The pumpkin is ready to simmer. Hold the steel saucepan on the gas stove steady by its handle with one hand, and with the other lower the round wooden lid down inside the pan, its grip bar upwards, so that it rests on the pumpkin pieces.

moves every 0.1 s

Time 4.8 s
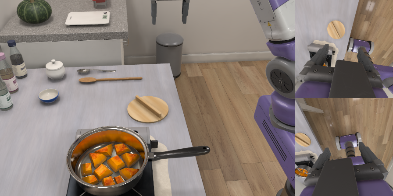C537 R615595503500600500600500508094e666526449 L514601487500600500600500508094e549528423

L500500500500500500496
L497508499500498500500
L493520498500496500490
L489533496500493500500
L486543495500490500493
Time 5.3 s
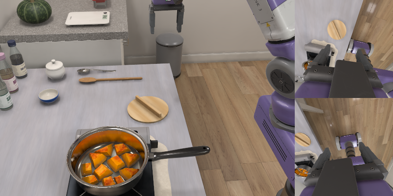C537 R615595503500600500600500508094e666526449 L511612486500600500599500516077e548529424

L485548495500489500500
L485550495500489500493
L486552495500489500500
L487552495500489500494
L489552496500489500500
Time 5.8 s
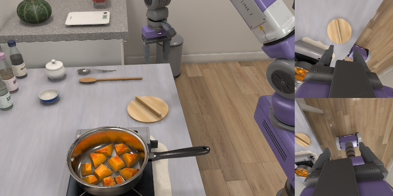C537 R615595503500600500600500508094e666526449 L504637484501600499594500534064e540538432

L489552496501489501493
L490552497501489501500
L491552497500488500495
L492550498500489500500
L493546497500490500496
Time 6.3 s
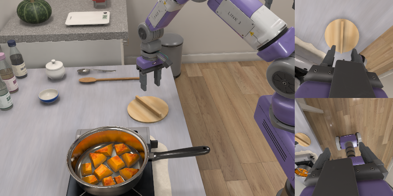C537 R615595503500600500600500508094e666526449 L498668482500600500584500555048e533553442

L495539498501492500500
L496532499501493501500
L497523500500495501500
L498515499500497500500
L499509499
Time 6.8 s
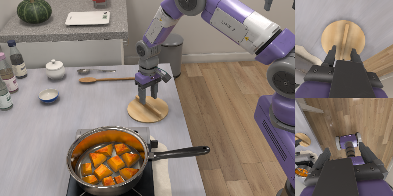C537 R615595503500600500600500508094e666526449 L496681481500600500577500563048e529564447

L500505500500499500500
hold
hold
hold
L499501499500500500493
L499506499
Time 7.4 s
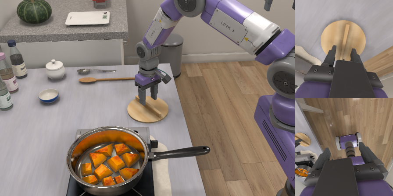C537 R615595503500600500600500508094e666526449 L496682481500600500577500564048e529565447

L500512500500499500488
L500514501
L500513500500499500497
L500511500500499500500
L500509500
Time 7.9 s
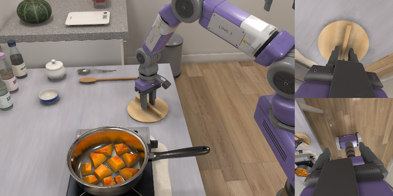C537 R615595503500600500600500508094e666526449 L496689481500600500576500565033e528570449

L500505500
hold
hold
L500500500500500500467
hold
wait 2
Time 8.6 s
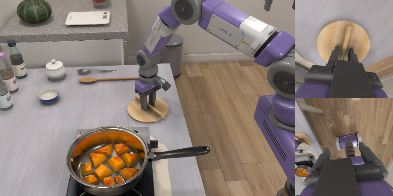C537 R615595503500600500600500508094e666526449 L496690481500600500576500565029e527571449

hold
hold
hold
hold
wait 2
R490506492498497503500 L499486498
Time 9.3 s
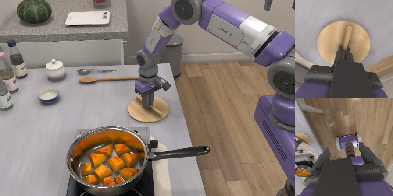C537 R615595503500600500600500508094e666526449 L496690481500600500576500565011e527571449

R478513484497494505494 L499471497
R469519476496492507500 L498459496
R463522472495490509491 L498453493
R460524469494489511500 L497449489
R460524467494489511487 L496448484
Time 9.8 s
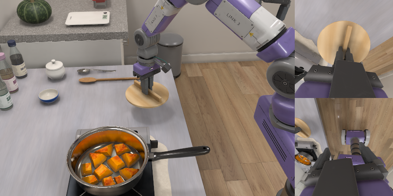C537 R596607488485598489595517525087e663528451 L495666477500600500576500565011e531555442

R461524466494488510500 L494451477
R461523465494488510497 L491455471
R461523464493489511500 L489462465
R462522463493489511496 L488468459
R464521463494489511500 L487476454
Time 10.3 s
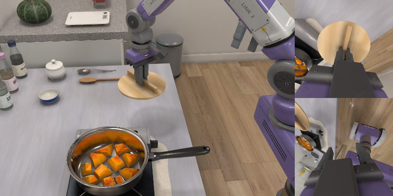C537 R575619469471592473583539541074e655533457 L490644458500600500576500565011e536539426

R464521462494489511497 L486484451
R464521461494489511500 L485491449
R466521460494488510496 L484496449
R467520459494488510500 L485500448
R467519458494489511497 L485503447
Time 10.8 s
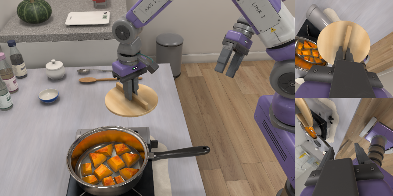C537 R556631447462581455563558552064e644545464 L482641430500600500576500565011e536534413

R468518457494489511500 L485503447
R469518457494489511496 L484503448
R470518456494489511500 L484503448
R472517456494489511497 L485504449
R473517454494489510500 L486503452
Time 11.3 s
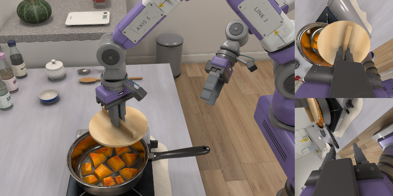C537 R540640423459567438538574555057e631563468 L474644402500600500576500565011e532537405

R474516454494489510497 L488503457
R477515456494489510500 L490502464
R480513461494490509500 L492502471
R484510467495492507500 L494501479
R487508472497494506497 L496501487
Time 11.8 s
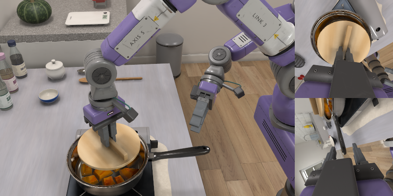C537 R530647403462555425518584552054e618582464 L470645386500600500576500565011e528541400

R491505481498496505500 L498500493
R495504488498498503500 L499500496
R497502494499499501500 L500499499
R498501496500499501500
hold
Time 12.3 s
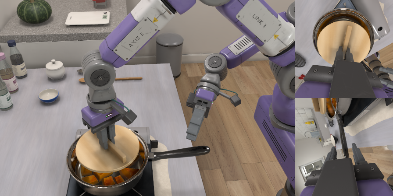C537 R527649396463551422511586551051e614588461 L469645384500600500576500565011e528541399

L500500500
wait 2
R499504494500500500497
R499508487500500500493
R498511482
R497511480
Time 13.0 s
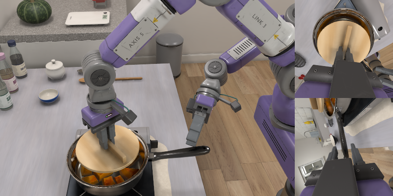C537 R526652391463551422511586551044e612590459 L469645384500600500576500565011e528541399

R497510482500500500497
R498509484500500500496
R498508488
R499506491
R499503495
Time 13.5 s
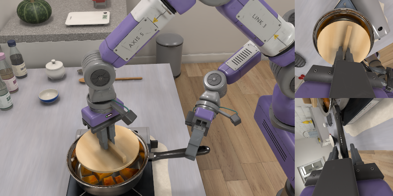C537 R525657383463551422511586551040e609593455 L469645384500600500576500565011e528541399

hold
hold
R500500501500500500482
hold
hold
hold
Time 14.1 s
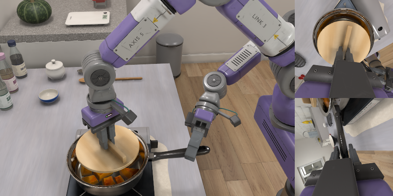C537 R525657383463551422511586551025e609593455 L469645384500600500576500565011e528541399

hold
hold
hold
hold
L500506500
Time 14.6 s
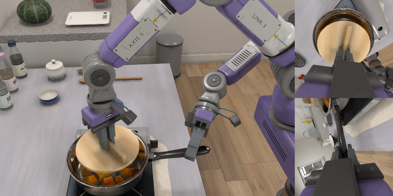C537 R525657383463550422511586550026e609594455 L469645384500600500576500565011e528541399

L500514500
L500519500
L500520500
L500518500
L500515500
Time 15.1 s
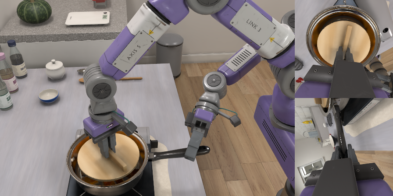C537 R525657383463550422511586550026e609594455 L469654384500600500576500565011e524546399

L500512500
L500508500
L500504500
hold
hold
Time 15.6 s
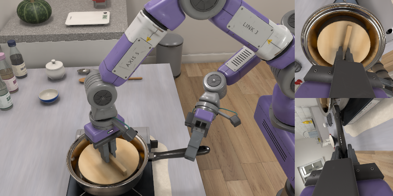C537 R525657383463550422511586550026e609594455 L469658385500600500576500565011e522548399

hold
L500501500
L500503500
L500504500
L500504500
L500504500
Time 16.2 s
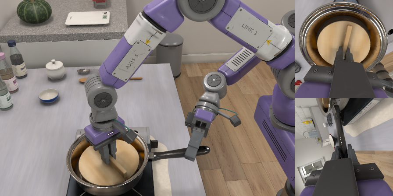C537 R525657383463550422511586550026e609594455 L469660385500600500576500565011e521549399

L500504500
L500503500
L500504500
R501499500 L500505500
R499500500 L500500500
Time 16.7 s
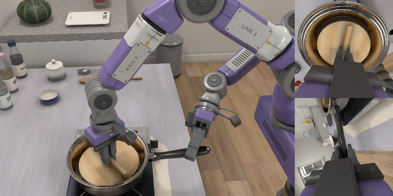C537 R525657383462550422510586550026e609594455 L469661384500600500576500565011e521550399

hold
hold
hold
hold
hold
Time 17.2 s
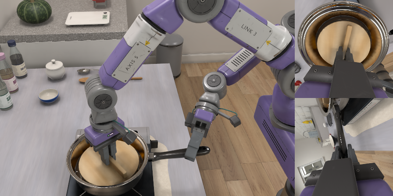C537 R525657383463550422510586550025e608594455 L469661384500600500576500565011e521550399

hold
hold
L500500500500500500523
hold
hold
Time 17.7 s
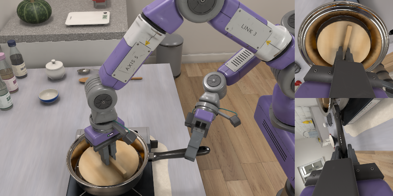C537 R525657383463550422510586550025e608594455 L469661384500600500576500565016e521550399

hold
hold
hold
R500500500500500500533 L500496500
L500489500
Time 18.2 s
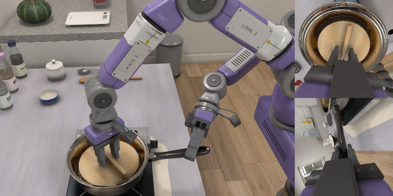C537 R525657383463550422510586550025e609594455 L469660384500600500576500565034e521550399

L500481500
L500474500
L501470500
L500466500
L500465500
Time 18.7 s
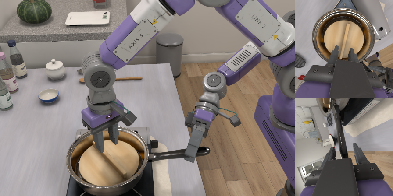C537 R525657383463550422510586550058e608594455 L469644385500600500576500565034e527542399

L500467500
R501498504 L500470499
R502492513 L500473500
R503486523 L500477500
R504482530 L500481500
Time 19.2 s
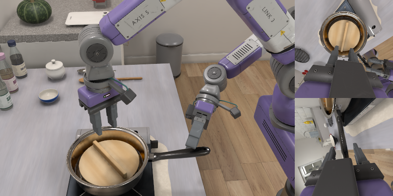C537 R526653390463550422510586550058e611591458 L469629384500600500576500565034e533536399

R504481533 L499485500
R503481533 L500488500
R502482531 L500492500
R502485526
R502488521
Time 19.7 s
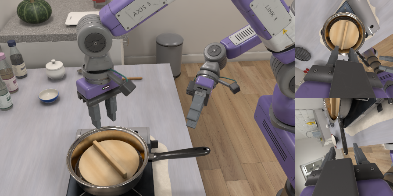C537 R527643406463550422511586550058e617585464 L469624384500600500576500565034e535534399

R501491517
R500494511
R500497504
L500500500
R500500500
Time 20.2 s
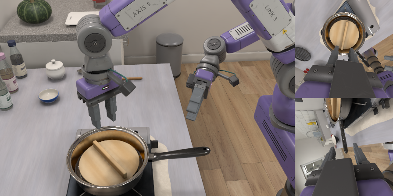C537 R528641410463550422511586550058e618584465 L469624384500600500576500565034e535534399

hold
hold
hold
hold
hold
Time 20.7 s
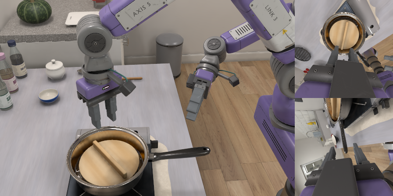C537 R528641410463550422511586550058e619584465 L469624384500600500576500565034e535534399

hold
hold
hold
hold
hold
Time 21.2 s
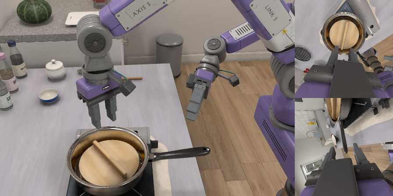C537 R528641410463550422511586550058e619584465 L469624384500600500576500565034e535534399

hold
hold
hold
hold
hold
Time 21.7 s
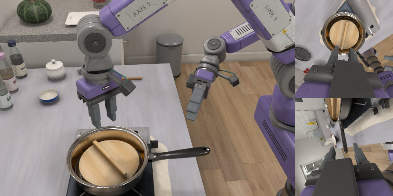C537 R528641410463550422511586550058e619584465 L469624384500600500576500565034e535534399

done
